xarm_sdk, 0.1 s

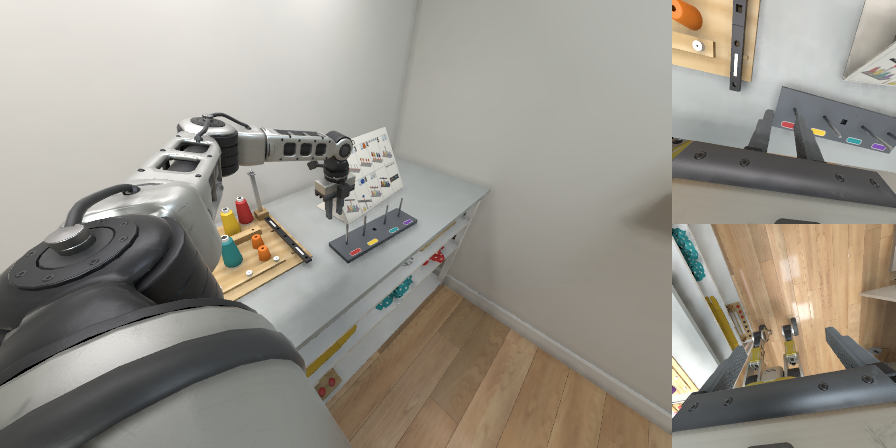R 374 -152 392, 0 0 -100, 0 -100 0, 110. L 461 501 153, -1 6 -100, 100 -2 -1, 30. Base. Head 49 38. Camera 96 65 553, 51 60 -62, 76 -65 0
right.set_servo_cartesian([373.9, -152.1, 391.5, -179.9, 0.1, 0.0])
right.set_gripper_position(850)
left.set_servo_cartesian([461.4, 501.0, 153.4, -179.5, -3.2, 89.0])
left.set_gripper_position(230)
base.move(0.0, 0.0, 0.0)
head.move(49.5, 38.0)

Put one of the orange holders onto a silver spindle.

right.set_servo_cartesian([373.8, -151.9, 391.6, -179.9, 0.0, 0.0])
left.set_servo_cartesian([423.8, 529.0, 164.4, -179.3, -4.6, 91.0])
base.move(0.1, 0.0, 0.0)
